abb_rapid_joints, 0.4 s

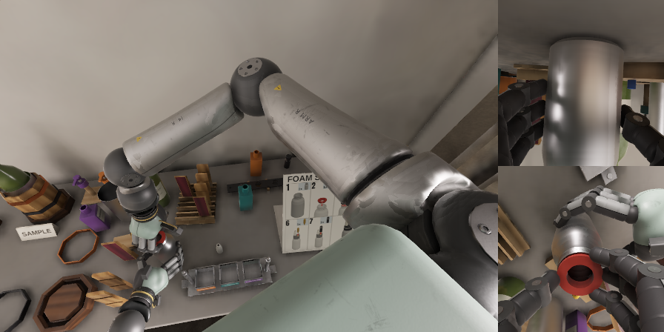R joints 92 4 -111 94 -61 -3 46, 470 75 168, 6 14 -99, -69 72 6, 40, tips 0 -30 145, 23 18 146, 0 28 146, -23 14 147. L joints -2 42 -57 106 20 -12 -63, 467 78 66, 77 -50 -40, 54 84 0, 67, tips 0 44 145, 23 -40 146, 0 -40 146, -23 -38 146. Torso joints 844. Base. Head -30 50. Camera 121 -37 786, 55 -32 -77, -50 -87 0
T_ROB_R: MoveAbsJ [91.8,4.1,-111.3,93.9,-60.6,-3.0,45.8], vmax, fine, tool0;
T_ROB_R: g_MoveTo 40.4;
T_ROB_R: Set_thumb [0.0,-30.4,144.7];
T_ROB_R: Set_index [23.0,17.6,146.3];
T_ROB_R: Set_middle [0.0,27.7,146.1];
T_ROB_R: Set_ring [-23.0,14.3,146.5];
T_ROB_L: MoveAbsJ [-1.8,41.6,-57.4,106.1,19.6,-12.4,-62.6], vmax, fine, tool0;
T_ROB_L: g_MoveTo 66.8;
T_ROB_L: Set_thumb [0.0,44.2,144.8];
T_ROB_L: Set_index [23.0,-39.6,146.4];
T_ROB_L: Set_middle [0.0,-40.3,146.4];
T_ROB_L: Set_ring [-23.0,-38.2,146.5];
Set_torso [843.6];
Set_base [0.0,0.0,0.0];
Set_head [-30.0,50.0];

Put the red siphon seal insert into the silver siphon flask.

T_ROB_R: MoveAbsJ [92.2,-0.7,-112.0,88.5,-64.7,1.0,45.7], vmax, fine, tool0;
T_ROB_R: g_MoveTo 25.4;
T_ROB_R: Set_thumb [0.0,-19.9,142.6];
T_ROB_R: Set_index [23.0,11.7,144.6];
T_ROB_R: Set_middle [0.0,22.7,145.3];
T_ROB_R: Set_ring [-23.0,8.4,144.6];
T_ROB_L: MoveAbsJ [-1.8,41.6,-57.4,106.1,19.7,-12.2,-62.6], vmax, fine, tool0;
T_ROB_L: g_MoveTo 51.9;
T_ROB_L: Set_thumb [0.0,13.7,138.0];
T_ROB_L: Set_index [23.0,-21.2,143.4];
T_ROB_L: Set_middle [0.0,-20.9,143.4];
T_ROB_L: Set_ring [-23.0,-20.9,143.5];
